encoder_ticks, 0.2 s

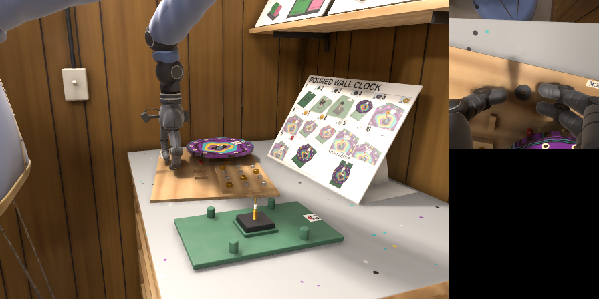R joints 111 1 -108 116 -65 11 114, 534 179 24, 0 1 -100, 1 100 1, 45, tips 0 -37 163, 15 31 160, -15 30 160. Torso joints 557. Camera 384 -804 337, 29 92 -27, 95 -30 0
3309,2063,814,3365,1311,2173,3348,45,0,-37,163,15,31,160,-15,30,160,557

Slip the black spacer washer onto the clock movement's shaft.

3307,2065,814,3366,1312,2170,3348,40,0,-33,159,15,29,159,-15,29,159,558
